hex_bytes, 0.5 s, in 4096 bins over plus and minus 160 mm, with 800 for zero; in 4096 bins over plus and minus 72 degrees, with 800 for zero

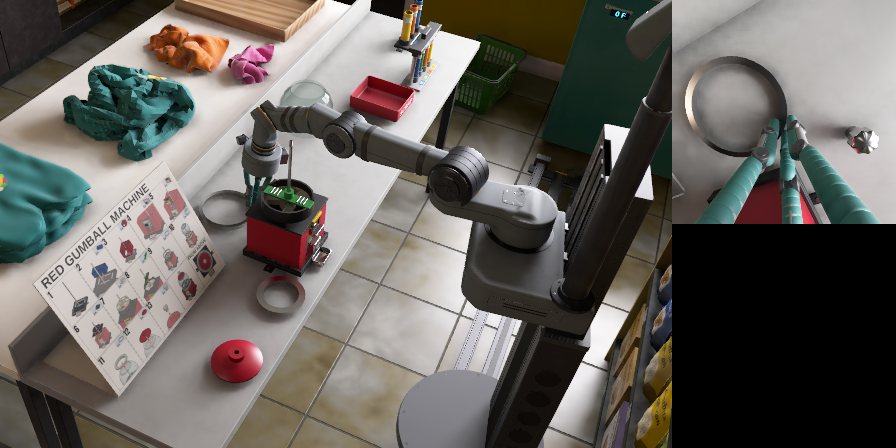R -122 1346 1523, -12 99 6, 11 -4 99, 14. Base. Camera 1362, 5 68 73, 100 -8 0

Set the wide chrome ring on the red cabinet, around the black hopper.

80D80B7408018007F1FF0800800800
